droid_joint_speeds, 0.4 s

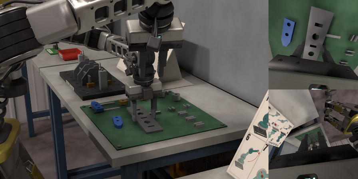R joints 138 65 -121 98 -48 90 -63, 399 -279 1129, -4 40 -92, -100 -8 1, 30. L joints 67 39 -82 103 -110 92 -12, 420 159 847, -1 7 -100, 97 24 0, 56. Torso joints 410. Base. Camera 294 -1198 1395, 7 95 -32, 100 -8 -4

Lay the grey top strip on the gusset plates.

[0.00, 0.00, 0.00, 0.01, 0.00, 0.00, 0.00, 0.73, 0.20, 0.14, 0.16, 0.20, 0.25, 0.25, 0.02, 0.58, 0.000, 0.000, 0.000, 0.000]
